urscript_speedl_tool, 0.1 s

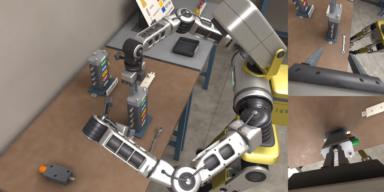R -38 792 853, 0 100 0, 48 0 88, 12. L -79 775 636, 27 75 61, 92 0 -40, 79. Base. Camera 1856, 0 69 72, 100 0 0

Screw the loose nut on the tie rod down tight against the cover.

speedl(in_tool([0.000, 0.000, 0.000, 0.00, 0.00, 2.19]), a=5) # right
rq_move(255) # right
speedl(in_tool([0.000, 0.000, 0.000, 0.00, 0.00, 0.00]), a=5) # left
rq_move(72) # left
set_base([0.000, 0.000, 0.00])
